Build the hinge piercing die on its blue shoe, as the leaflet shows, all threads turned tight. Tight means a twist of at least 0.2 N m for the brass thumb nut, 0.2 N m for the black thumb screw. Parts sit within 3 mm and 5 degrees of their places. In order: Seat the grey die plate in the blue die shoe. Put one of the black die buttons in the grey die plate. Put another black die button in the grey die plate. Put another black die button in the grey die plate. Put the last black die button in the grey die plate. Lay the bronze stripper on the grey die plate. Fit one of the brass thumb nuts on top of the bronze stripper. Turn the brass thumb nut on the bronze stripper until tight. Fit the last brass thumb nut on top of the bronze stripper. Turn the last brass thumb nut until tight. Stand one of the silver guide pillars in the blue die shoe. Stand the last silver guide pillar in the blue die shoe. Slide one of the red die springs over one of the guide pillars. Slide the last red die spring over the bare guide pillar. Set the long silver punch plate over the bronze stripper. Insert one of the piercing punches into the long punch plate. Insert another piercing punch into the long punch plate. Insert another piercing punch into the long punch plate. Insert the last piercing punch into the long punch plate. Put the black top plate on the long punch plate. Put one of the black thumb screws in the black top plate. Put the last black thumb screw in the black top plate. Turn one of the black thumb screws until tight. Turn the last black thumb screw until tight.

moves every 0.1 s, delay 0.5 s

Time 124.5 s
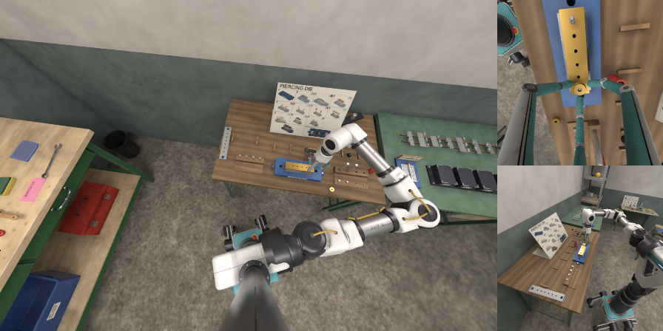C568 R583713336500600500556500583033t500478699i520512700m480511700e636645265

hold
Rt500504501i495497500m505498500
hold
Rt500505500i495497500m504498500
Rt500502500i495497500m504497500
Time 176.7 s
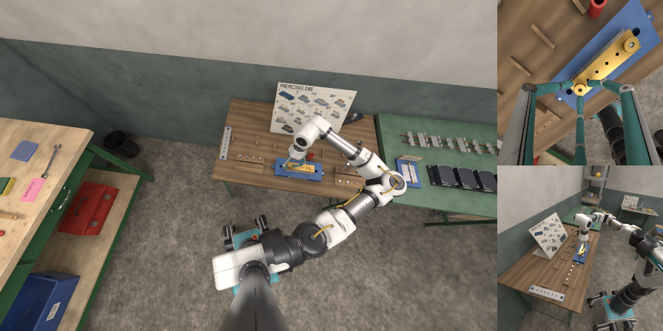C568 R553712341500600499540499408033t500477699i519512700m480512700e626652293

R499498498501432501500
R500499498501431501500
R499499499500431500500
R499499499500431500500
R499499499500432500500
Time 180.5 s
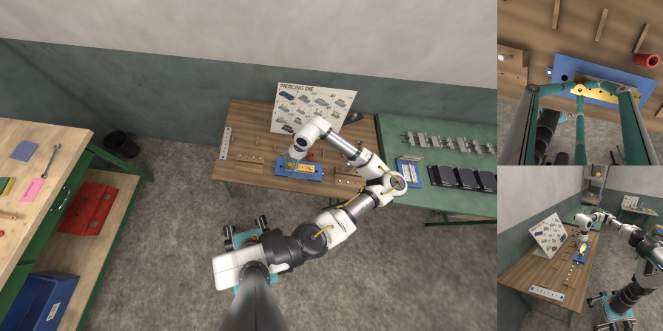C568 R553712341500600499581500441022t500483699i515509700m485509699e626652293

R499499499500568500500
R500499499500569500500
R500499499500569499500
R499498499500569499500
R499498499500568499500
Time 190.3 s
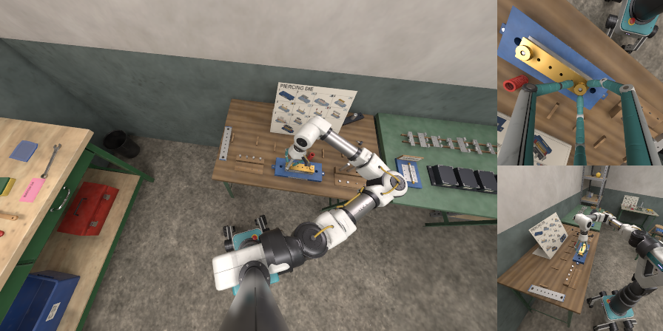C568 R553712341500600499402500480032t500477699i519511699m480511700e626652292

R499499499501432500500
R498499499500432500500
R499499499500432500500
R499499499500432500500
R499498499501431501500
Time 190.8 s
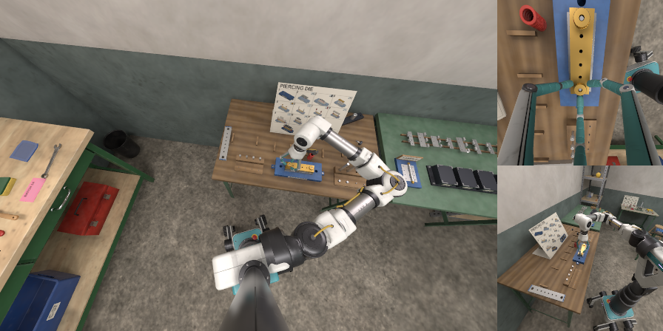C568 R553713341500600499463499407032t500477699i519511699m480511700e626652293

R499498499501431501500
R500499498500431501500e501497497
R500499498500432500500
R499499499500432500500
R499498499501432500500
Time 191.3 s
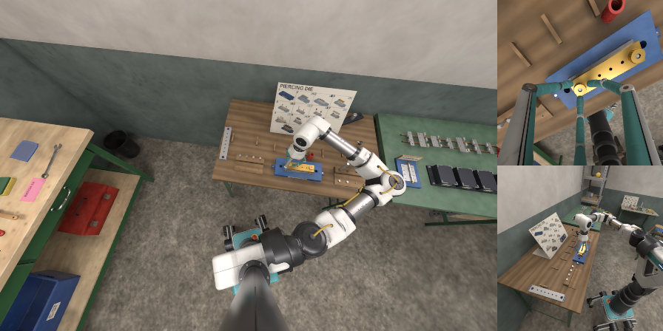C568 R553713341500600499549499413032t500477699i519511699m480511700e626652293

R499498499501431501500
R499498499500431501500
R499499499500432500500
R499499499500432500500
R499499499501432500500
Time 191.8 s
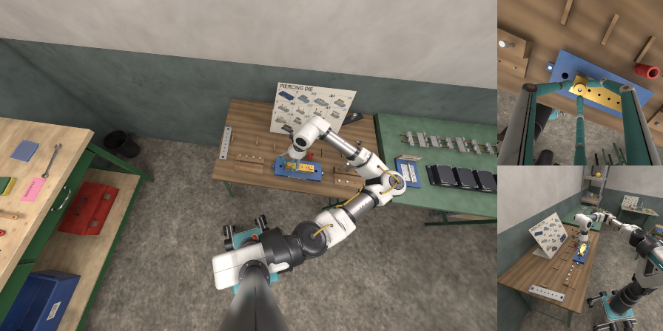C568 R553713342500600499600500493032t500477699i519511699m480511700e626652293

R500498499500431501500e503497496
R500499499500432500500
R499499499500443500500t500504500i496498500m505497500
R499499499500464500500
R499499498500496500500t500504500i496498500
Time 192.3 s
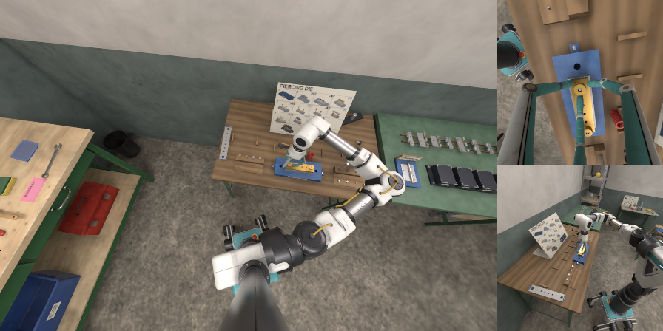C568 R553713342500600500561500579032t500477699i519511699m480511700e626653293

R499498499500528500500t500504500i496497500m505497500
R499499499500552500500t500501500i498499499m502499499
R499499499500564500500t500505498i492496497m508495497
R499499499500567500500t500510497i486494495m513491495
R499498499500568499500t500512496i484492494m516489493
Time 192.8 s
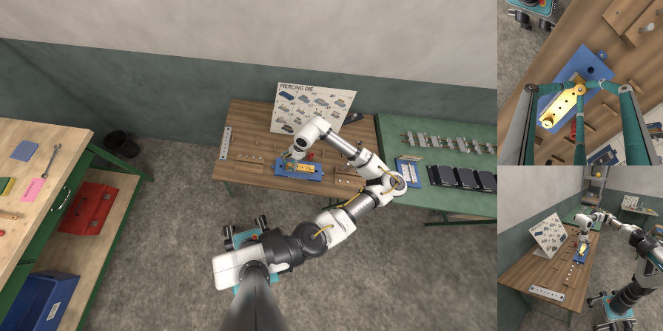C568 R553713341500600500497500600025t500481699i516510700m484509700e626652293

R499498499500568499500e502497498
R499498499500569499500i485493495m515490494
R499498499500569500500
R499498499500569500500
R499498499500569500500
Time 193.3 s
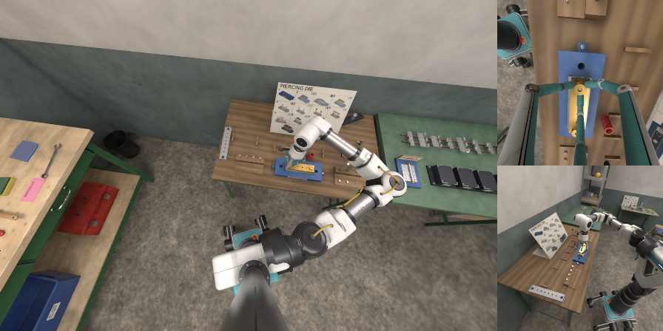C568 R553713341500600500573501569022t500482699i515508699m486509699e626652293

R499498499500568499500
R499498499500568499500
R499498499500568499500
R499498499500569499500
R499498499500569499500e501497498
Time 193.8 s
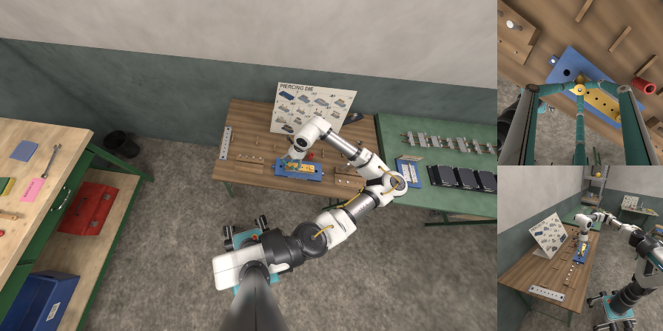C568 R553713341500600499597500477021t500482699i515508699m486509699e626652292

R499498499500569499500
R499498499500569500500i485493495m515489494
R500499499500568500500
R500498499500568500500
R500498499500568499500
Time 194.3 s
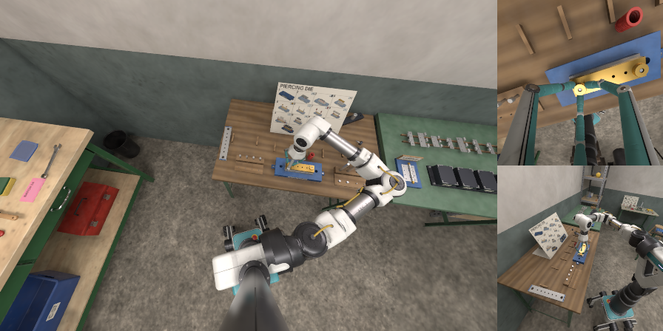C568 R553713341500600499534499406021t500483699i515509699m486509699e626652293

R499498499500569499500
R499498499500569499500
R499498499500569499500
R500498499500568500500e503497496
R500498499500568500500
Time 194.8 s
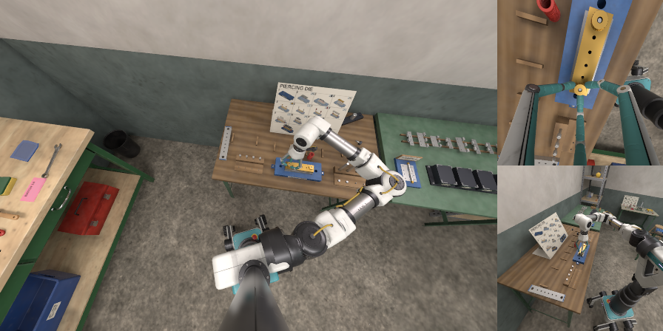C568 R553713342499600499441499420021t500483699i514509699m485509700e626652293

R500498499500556500500t500505498i492497497m508494497
Rt500499500i499500500m500499500
R499498499500513500500t500499500i501500500m499500500
Rt500498500i501501500m498500500
Rt500498500i501501500m498500500
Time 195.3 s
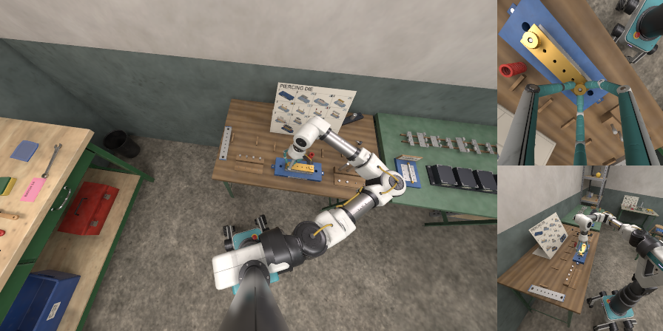C568 R553713341499600500401499515021t500483699i515509699m486509700e626652292

Rt500497500i501502500m498501500
Rt500499500m498501500
Ri502501499m497502499
R499499499500496500500t500499501i502500500m498501500
R499499499500478500500
R499499499500457500500
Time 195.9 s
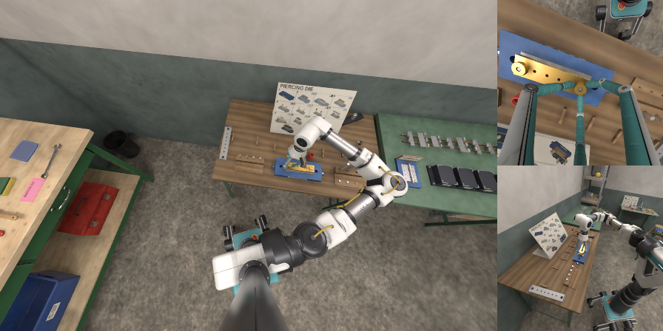C568 R553713341499600500406499533029t500479699i518511700m482511700e626651292

R499499499500441500500
R499499498500435500500
R499499498500433500500
R500498498501436500500t500499500
R500498499501454500500
hold
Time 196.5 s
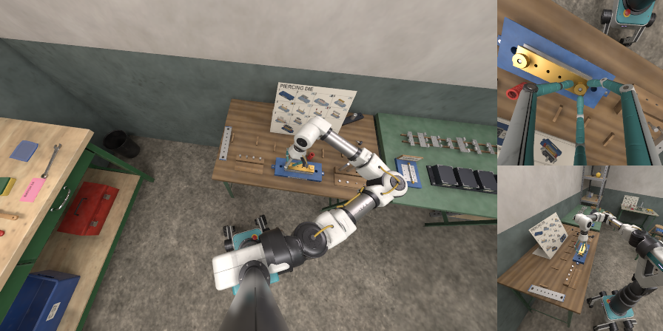C568 R553713341499600499400499505033t500478700i520511700m480512700e626652292

R499499499
R499499499500498500500t500503500i497498500m503498500
Rt500505500i495497500m505497500
Rt500505500m505497500
Rt500505500i495497500m505497500
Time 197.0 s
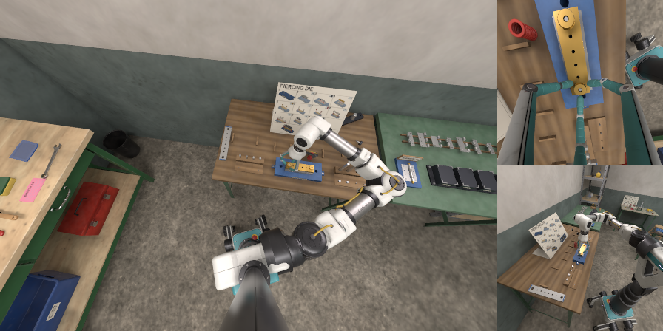C568 R553713341500600500432499427033t500477700i520511700m480512700e626652293

Rt500505500i499500500m501499500
Rt500505498i493496497m507495497
Rt500516494i479488491m522487491
Rt500526489i466480483m535480482
R499498499500501500500t500529487i462478480m539478479e501496498
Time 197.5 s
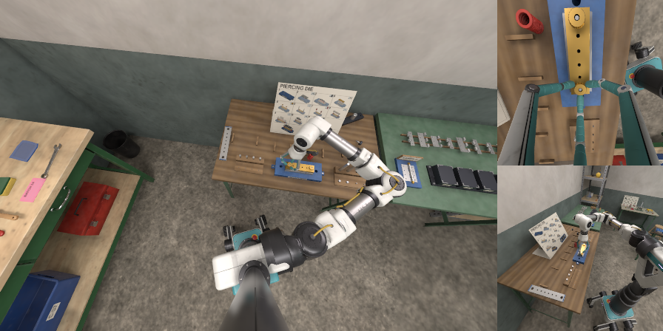C568 R553713341500600499433499426024t500482700i516509700m484509701e626652293

R499498498500508500500
R499498498500516500500t500528488
R499498498500522500500t500527489m537477480
R499498498500525499500i462480480
R499498498500525499500
R499498498500525500500
R499498498500525500500
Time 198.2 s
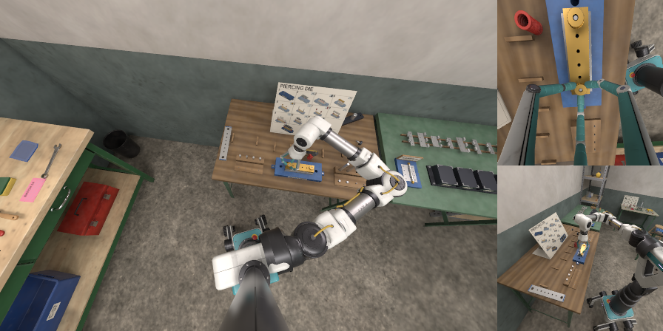C568 R553713341500600499428499431020t500485698i515508699m487510699e626652292

R499498498500526500500i461481480m536476480
R499498498500526500500
R499498498500526500500i460482480m535474480
R499498498500525500500i460483481
R499498498500525499500
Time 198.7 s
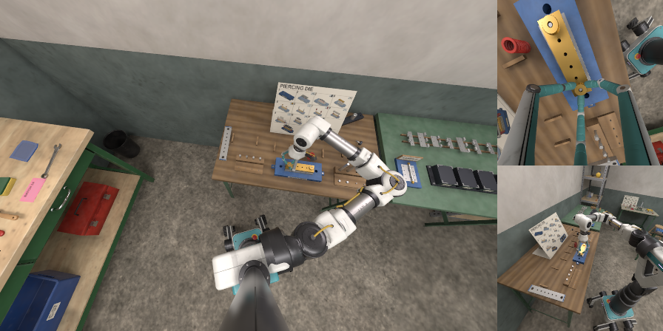C568 R553713341499600499408499461020t500485698i515507699m487510699e626652292

R498498498500525499500i459484480m534473480
R498498498500525499500
R498498498500526500500i458486480m532472480
R499498498500525500500
R499497498500518500500i457488480m531471481
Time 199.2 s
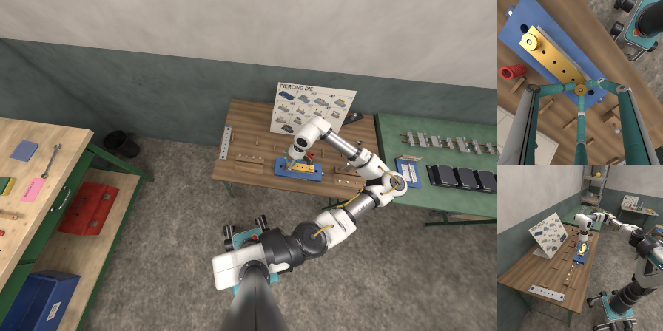C568 R553713341499600499400499496020t500485698i516506699m488511699e626652292

hold
Ri457490480m531467480
R499498500
Ri457492481m530466480
hold
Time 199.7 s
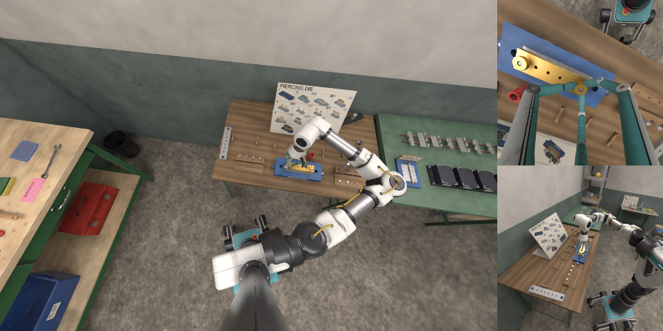C568 R553713341500600499405500531020t500485698i515505699m488513699e626652292

Rt500514495i479494492m517484492
Rt500501500i500499500m501500500
Rt500499500i501501500m499500500
Rt500499500i501501500m499500500
Rt500499500i500502500m498500500
Rt500498500i501502500m498501500
Rt500494500i504506500m494501500
Rt500493500i504507500m494500500
Rt500496501i502505500m495498500
hold
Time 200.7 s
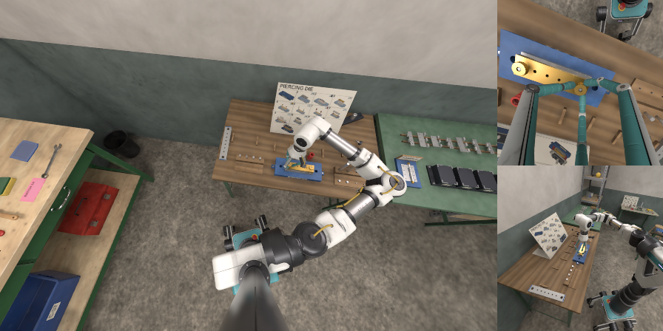C568 R553713341500600499406500533026t500482699i519505699m486514699e626652293

hold
hold
hold
R499498499500482500500t500502499i498499499m502498499
R499498499500464500500t500507498i492496498m508495498
R499499499500450500500t500501500i499499500m501499500e503497497
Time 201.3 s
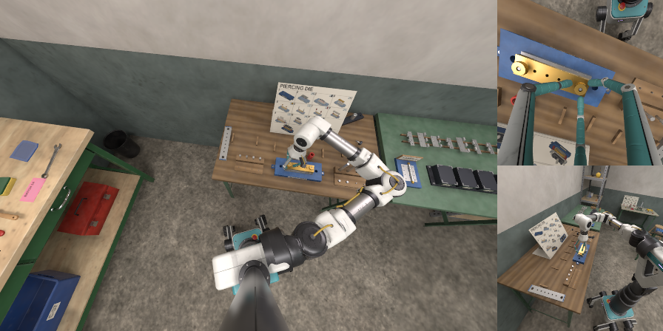C568 R553713341500600499406500533037t500475700i522512699m479513700e626652293

R499499498500449500500t500505499i494497499m506496499
R499499499500463500500t500497501i503501501m496502501
Rm497502501
R499499499500493500500i503502501m496503501
Rt500502501i498499501m502499501
Rt500504500i496498500m504498500
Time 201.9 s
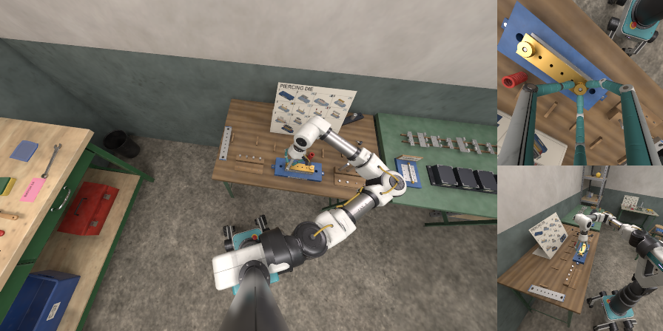C568 R553713341500600499402500480026t500481698i517510698m484509699e626651292

Rt500505500m505497500
Rt500506500i495497500m505497500
Ri499500500m501499500
Rt500510496i487492495m514492494
Rt500520491i473484487m528484487
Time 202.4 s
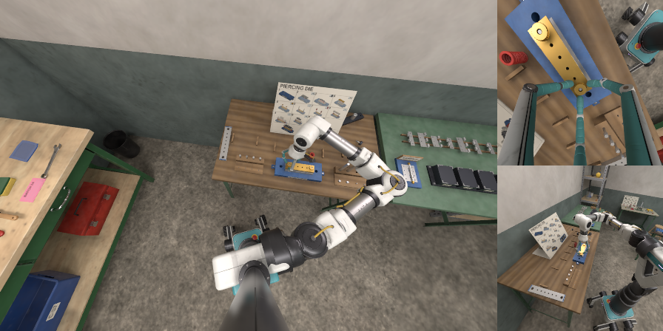C568 R553713341500600499405500470026t500481700i517510700m483510700e626651293

Rt500529487i462478480m538478480
R499498498500501500500m537480481
R499498498500507500500
R499498498500514500500t500527489i462481481
R499498498500519500500
R498498498501521500500
R498498498500522500500
